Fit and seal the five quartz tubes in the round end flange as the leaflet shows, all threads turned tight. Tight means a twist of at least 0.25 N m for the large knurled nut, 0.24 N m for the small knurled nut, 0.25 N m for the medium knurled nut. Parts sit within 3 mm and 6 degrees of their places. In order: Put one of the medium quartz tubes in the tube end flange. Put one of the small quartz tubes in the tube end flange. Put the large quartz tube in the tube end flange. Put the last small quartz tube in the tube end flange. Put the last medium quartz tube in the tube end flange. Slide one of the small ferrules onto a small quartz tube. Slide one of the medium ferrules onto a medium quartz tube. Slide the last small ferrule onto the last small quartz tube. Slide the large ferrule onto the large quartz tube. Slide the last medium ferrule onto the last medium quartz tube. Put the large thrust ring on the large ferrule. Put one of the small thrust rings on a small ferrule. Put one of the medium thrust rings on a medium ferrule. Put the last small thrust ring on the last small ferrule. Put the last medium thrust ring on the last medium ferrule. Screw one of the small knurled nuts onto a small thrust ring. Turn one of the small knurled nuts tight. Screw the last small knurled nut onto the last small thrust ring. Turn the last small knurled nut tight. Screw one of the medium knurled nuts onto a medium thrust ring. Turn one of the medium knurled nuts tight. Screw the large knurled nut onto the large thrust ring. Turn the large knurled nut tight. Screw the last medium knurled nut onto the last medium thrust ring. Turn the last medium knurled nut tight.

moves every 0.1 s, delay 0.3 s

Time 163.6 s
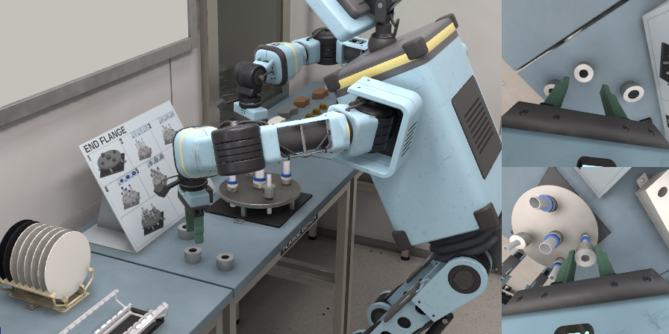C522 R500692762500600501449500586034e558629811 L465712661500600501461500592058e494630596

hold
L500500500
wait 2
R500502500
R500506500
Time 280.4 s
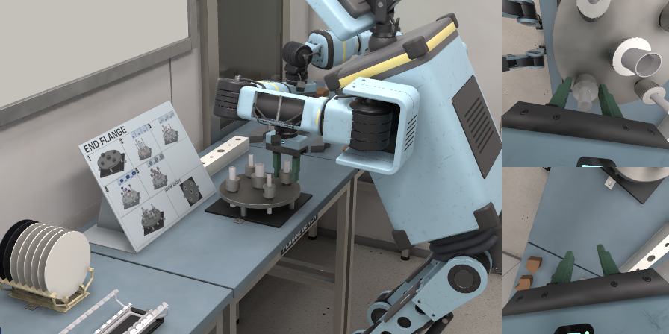C522 R535688805500600500405500470044e605631837 L525709747500600500414500550049e491631683

L500500500500446500500e500498500
L500500500500447500500
L500500500500447500500
L500500500500446500500
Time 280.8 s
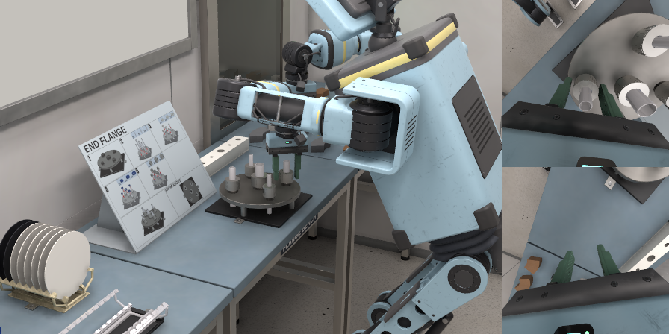C522 R535688805500600500405500470044e605631837 L525709747500600500404500472049e491631683

L500500500500445500500e501496501
L500500500500446500500
L500500500500447501500
L500501500500459500500
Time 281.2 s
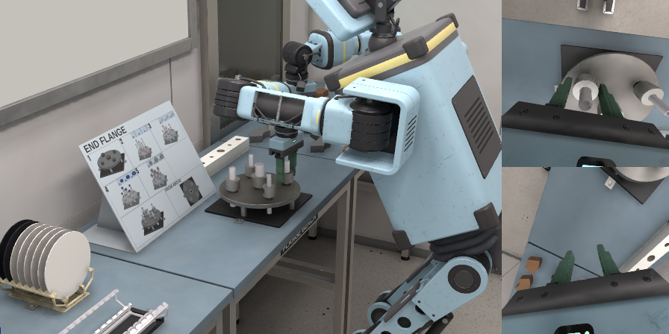C522 R535688805500600500405500470044e605631837 L525709748500600500454500411049e491631683

L500500500500479500500
hold
hold
L500500500500501500483
